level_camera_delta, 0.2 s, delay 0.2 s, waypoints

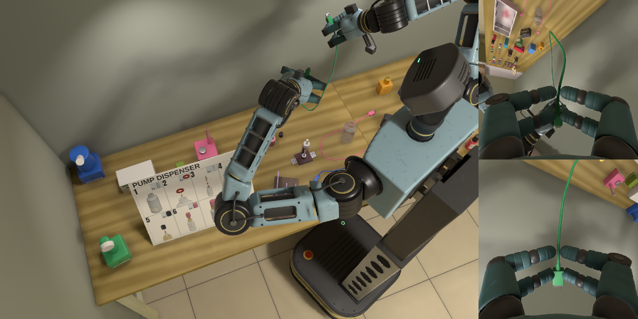R 236 908 887, -49 71 51, -72 0 -70, 4, tips 19 -10 109, 19 10 109, -19 13 110, -19 -13 110. L 148 905 699, 39 62 68, -87 0 50, 3, tips 19 10 109, 19 -10 109, -19 -11 109, -19 11 109. Base. Camera 1472, -3 89 46, 100 3 0

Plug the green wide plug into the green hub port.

R502500501500500500499t500500500i500500500m500476474r500524474 L502500501500500500499t500499500i500501500m500522476r500478475 B502503504
